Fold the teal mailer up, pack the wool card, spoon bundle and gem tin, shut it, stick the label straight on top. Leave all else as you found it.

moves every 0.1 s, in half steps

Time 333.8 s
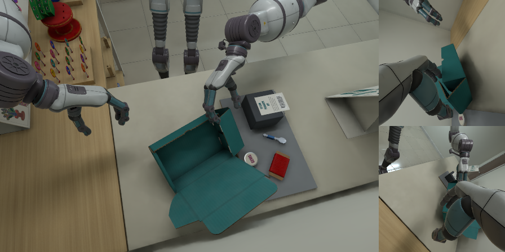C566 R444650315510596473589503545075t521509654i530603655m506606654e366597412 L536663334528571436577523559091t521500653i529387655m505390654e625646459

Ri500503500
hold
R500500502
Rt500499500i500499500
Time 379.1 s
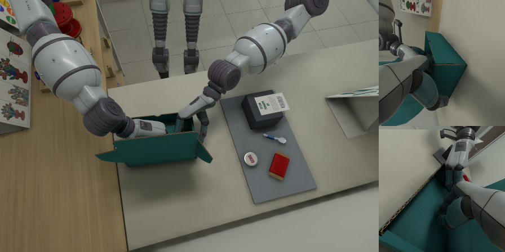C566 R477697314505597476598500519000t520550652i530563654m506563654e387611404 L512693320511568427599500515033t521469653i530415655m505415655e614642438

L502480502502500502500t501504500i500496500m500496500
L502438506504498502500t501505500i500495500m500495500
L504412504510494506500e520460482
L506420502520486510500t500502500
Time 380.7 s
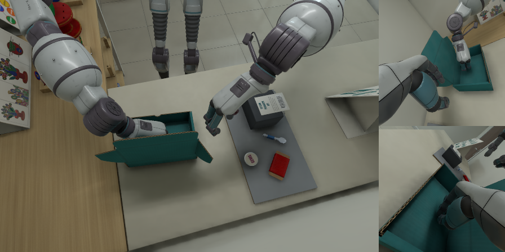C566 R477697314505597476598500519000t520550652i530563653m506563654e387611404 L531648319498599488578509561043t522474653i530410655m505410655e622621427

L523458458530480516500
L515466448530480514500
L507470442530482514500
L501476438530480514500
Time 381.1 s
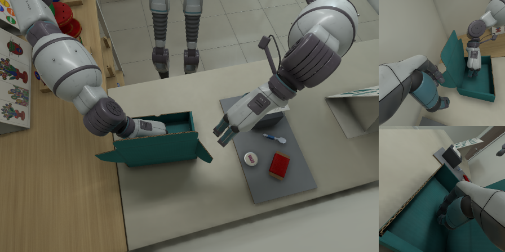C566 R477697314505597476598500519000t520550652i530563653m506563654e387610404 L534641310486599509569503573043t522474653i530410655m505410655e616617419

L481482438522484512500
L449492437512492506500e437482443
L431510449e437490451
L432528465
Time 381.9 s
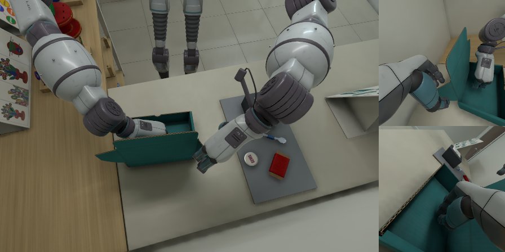C566 R477697314505597476598500519000t520550652i530563653m506563654e387611404 L520653298481597516564500577043t522474653i530410655m505410655e599618407

L500556500
L498530500
hold
hold
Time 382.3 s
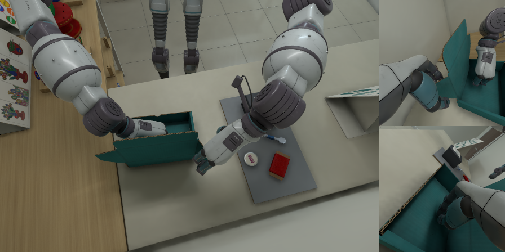C566 R477697314505597476598500519000t520550652i530564653m506563654e387611404 L520658298481597515564500577043t522474653i530410655m505410655e598622408

hold
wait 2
L500500498
hold
hold
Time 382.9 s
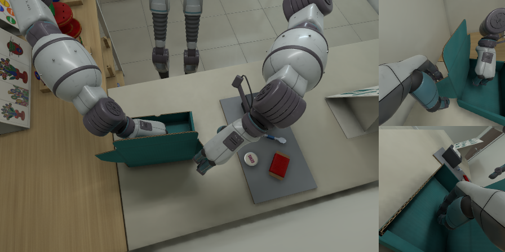C566 R477697314505597476598500519000t520550652i530564653m506563654e387611404 L520658298481597515564500577043t522474653i530410655m505410655e598622408

hold
L510508510500486500500
L520512522500470500500
L522510526500462500500
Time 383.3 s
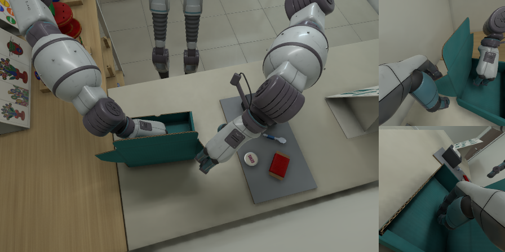C566 R477697314505597476598500519000t520550652i530564653m506563654e387611404 L522659301480597513556500583043t522474653i530410655m505410655e602623412

L512502522500460500500
L504500520500460500500e532506526
L498502520500462500500m501500500
L500502520500462500500
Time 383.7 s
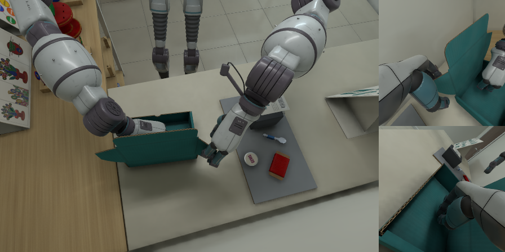C566 R477697314505597476598500519000t520550652i530564653m506563654e387611404 L523659305477597507531501595043t522474653i530410655m506410655e609625418

L498504522502462500500
L498502522502462500500
L496502522500462500500
L494502524500462500500
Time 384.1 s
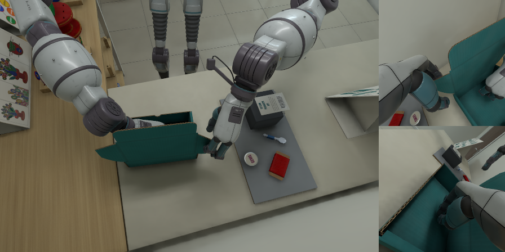C566 R477697314505597476598500519000t520550652i530563653m506563654e387611404 L522659309475597500504501600044t522474653i530410655m506410655e610629422

L494504526502462498500
L492504526502462498500m499501499
L488504524502462498500
L482504526500462498500e474520496
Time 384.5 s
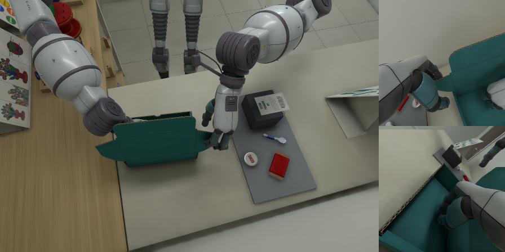C566 R477697314505597476598500519000t520550652i530563653m506563654e387611404 L521659314476597494477500597044t522474653i530410655m506409654e608634424

L480504526500464498500e472518494
L486504518502476498500m500502500
L494504504502492498500
L506502478502514498500
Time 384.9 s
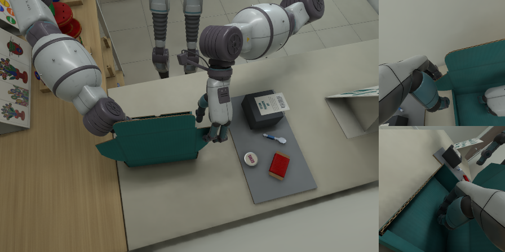C566 R477697314505597476598500519000t520550652i530564653m506563654e387611404 L518659318478597490460501592044t522474653i530410655m505410654e604636423

L517500458500532500500
L521498452500540500500
L519500460500542502500
L516502468500542502500m500499500
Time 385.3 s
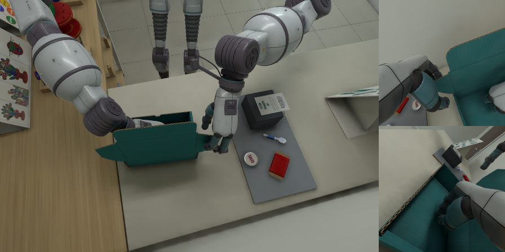C566 R477697314505597476598500519000t520550652i530563653m506563654e387611404 L522659311477597496484500599043t522474653i530410655m505411654e607632422

Rt501503500 L516500472500540502500
L514500474500540502500
L512502476500538502500e512474492
L510502484498526500500
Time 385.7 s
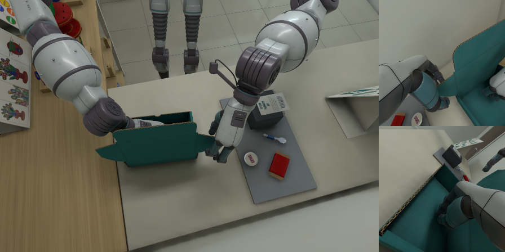C566 R477697314505597476598500519000t520550653i530564653m506563654e387611404 L525659306476597503512500599043t522474653i530410655m505410654e610627420

Rt501502499
hold
hold
L544502503t500502500i500498500m500498500
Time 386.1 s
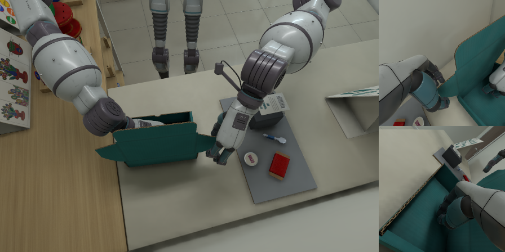C566 R477697314505597476598500519000t520550652i530564653m506563654e387611404 L525659306476597503516501599043t522474653i530410655m505410654e611626420

L586502507502498500500t500506500i500495500m500495500
L600504507502488498500t500509500i500491500m500491500
R502510502 L576506503502476498500t500511500i500490500m500490500
R506510510 L556512499504466494500t500511500i500489500m500489500
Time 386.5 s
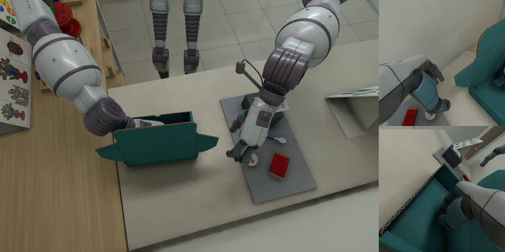C566 R477697314505597476598500519000t520550652i530563653m506563654e387611404 L542660307477597502508500600060t521482653i530401655m505401654e619624427

R512510520500502500500 L548512495504462492500t500509500i500491500m500491500
R518508530500504500500 L546514493504460492500
R518508532500504500500 L548514493504460492500
R520508532500504500500 L546516493504462492500
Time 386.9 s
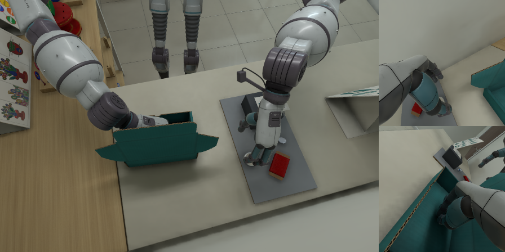C566 R479697318504597476599500517000t519549652i530563653m506563654e384610405 L552662306481598499481497598077t521491653i530393655m505393654e620625429

R520508530t501502499 L546518491504462490500e494500492
R520508530502504500500i501503501 L544520489504460490500e490500490
R518502528 L544518487504460490500
R512480520e486480500 L544516487504460492500
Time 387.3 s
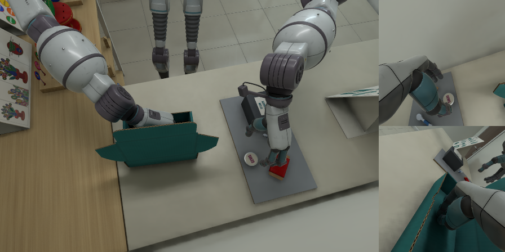C566 R483697324503597476599500514000t520549652i531564653m506563654e382609406 L562666305486599498455496589078t521491653i530393655m505393654e618626427

R504450510t501501500i500503501m500501500e482468498 L544520491504460492500
R500412504t500491502i501511503m500510502e474450498 L546518491504460490500
R496396510t500472502i502528503m500529502e470444502 L544516491504462490500
R480396510t501463501i500539500m500540500e464444508 L544520491504462490500
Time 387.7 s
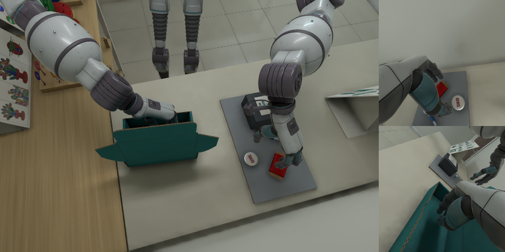C566 R483682326503597475599500514015t520541654i532577657m506574656e377600406 L571669303492600497432496573078t521491653i530393655m505393654e615627424

R462404501t501467500i498529499m500531499e460452511 L544524491504462490500
R432420489502492500500t500481499i498517498e462464515 L544520489504460490500
R412438481504482500500t500492499m500506499e468478518 L546522489504462492500
R398448475506476500500i500502499e476484514 L556522485502470492500
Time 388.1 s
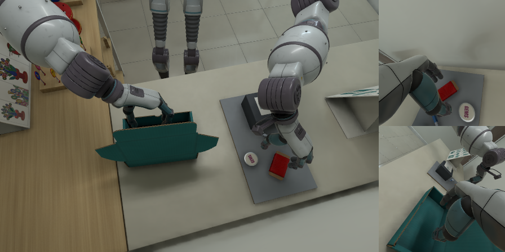C566 R471664325504597476598500520077t520509653i530607655m506605655e369593409 L581673301497600499415498552078t521491653i530393655m505393654e609627420

R396452475506476500500t501500500e484484508 L566528485502478494500
R398458475506474502500i499499500e492482504 L548524491
R398454473504474502500e498478498
R396452473504474502500e504476492 L502500500500500498500
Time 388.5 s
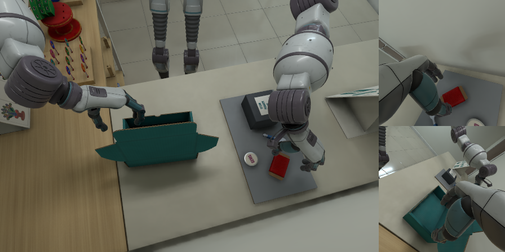C566 R451654319508598480593500537078t521509653i530607655m506607654e366589410 L591676299499600499410500543078t521491653i530393655m505393654e609627419

R394456475506476504500e508476488
R396456473506476504500e514474484
R404458475504476504500e518474480
R438472483504484502500e514482486
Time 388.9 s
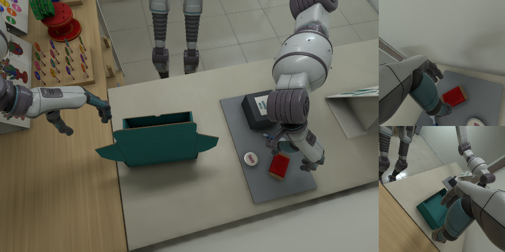C566 R430645314510598484585500552078t521509653i529606655m506607654e368584408 L590677299500600500410500543078t521491653i530393655m505393654e608627419

R476490494
hold
hold
R498498500500500502500
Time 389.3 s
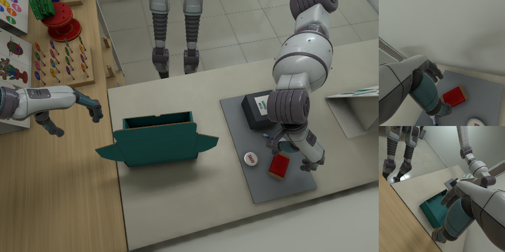C566 R427644313510598485584499555078t521509653i529606655m506607654e369583407 L591676299500600500410500543078t521491653i530393655m505393654e609627419

hold
R500502500
L498500502
hold
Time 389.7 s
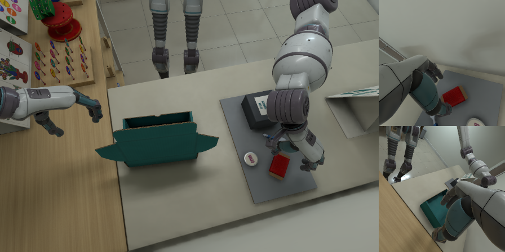C566 R427644313510598485584500555078t521509653i529606655m506607654e369583407 L590677299500600500410500543078t521491653i530393655m505393654e609627419

hold
hold
L502542500
L502580498
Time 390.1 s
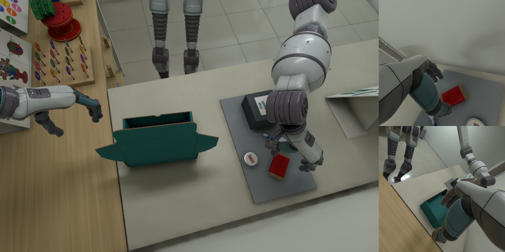C566 R427644313510598485584500555078t521509653i529606655m506607654e369583407 L590681299500600500410500543078t521491653i530393655m505393654e608628419

L502592500
L502568498e488516506
L500550500
L500544502
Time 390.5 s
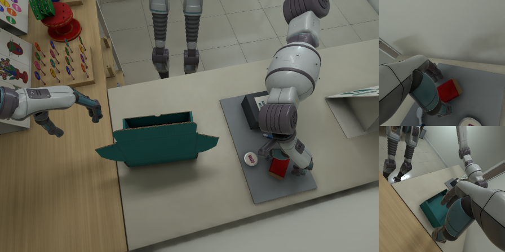C566 R427643313510598485584500555078t521509653i529606655m506607654e369582407 L591695299500600500410500543078t521491653i530393655m505393654e605632420

L500530504
hold
hold
Lm501500501
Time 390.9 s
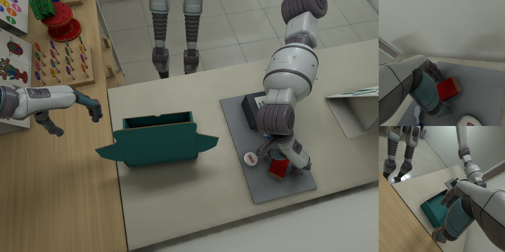C566 R427644313510598485584500555078t521509653i529606655m506607654e369583407 L591696299501600499410501543078t521491653i530393655m505393654e604633421

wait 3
R500498496
Lt499500501
R502500496
hold
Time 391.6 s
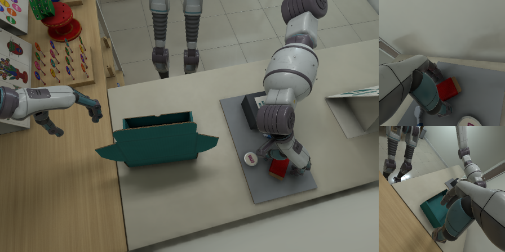C566 R427644313510598485584500555078t521509653i529606655m506607654e369583407 L591696299501600499410501543078t522491654i530393655m506393654e604633420

Lt499500500
L500508500t499498499i500502499m500503500
L500504500t500495499i500506499m500507500
L500502500t500491500i500509500m500510500
Lt500489500i500510500m500512500
